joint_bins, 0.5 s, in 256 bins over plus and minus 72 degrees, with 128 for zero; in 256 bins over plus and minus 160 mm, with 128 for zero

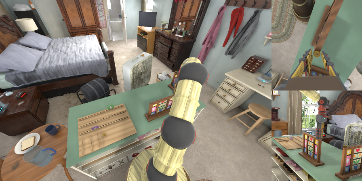R joints 63 26 23 71 0 60 -163, 340 -602 254, 0 0 -100, 99 17 0, 34. Torso joints 293. Base. Camera 40 132 950, 56 -45 -69, -63 -78 0

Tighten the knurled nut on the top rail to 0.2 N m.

128 128 128 128 128 128 128 1 128 128 128 128
